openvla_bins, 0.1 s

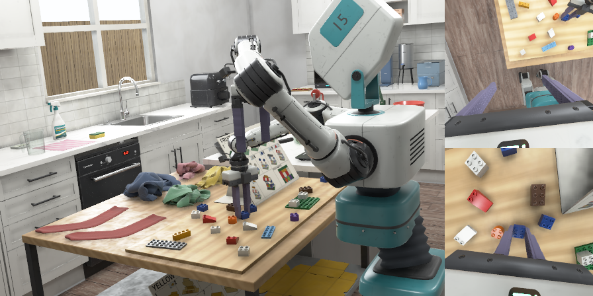R 74 237 1922, 7 98 20, 81 -18 56, 31. L 87 -16 1453, 8 98 20, 53 -21 82, 128. Base. Camera 657, -8 -98 -20

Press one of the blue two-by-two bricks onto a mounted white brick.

128 128 128 128 128 128 38 128 128 128 128 128 128 255 128 128 128
